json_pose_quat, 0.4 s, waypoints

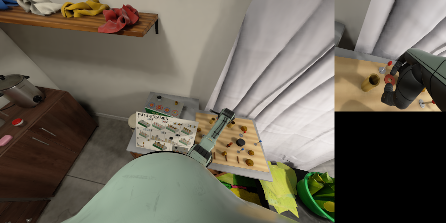R 594 -465 856, 1 0 -100, 71 -71 1, 15, tips 23 32 129, 23 79 131, 8 53 79, -13 50 70. Base. Camera 104 28 1668, 60 -6 -80, -7 -100 2
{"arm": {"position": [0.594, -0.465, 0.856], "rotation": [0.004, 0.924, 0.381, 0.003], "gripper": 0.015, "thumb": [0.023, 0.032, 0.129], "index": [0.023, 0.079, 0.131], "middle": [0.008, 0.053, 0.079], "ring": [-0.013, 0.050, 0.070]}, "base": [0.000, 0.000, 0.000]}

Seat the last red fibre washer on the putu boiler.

{"arm": {"position": [0.607, -0.421, 0.882], "rotation": [0.001, 0.868, 0.497, 0.002], "gripper": 0.000, "thumb": [0.022, 0.034, 0.128], "index": [0.023, 0.074, 0.129], "middle": [0.008, 0.053, 0.078], "ring": [-0.013, 0.051, 0.069]}}
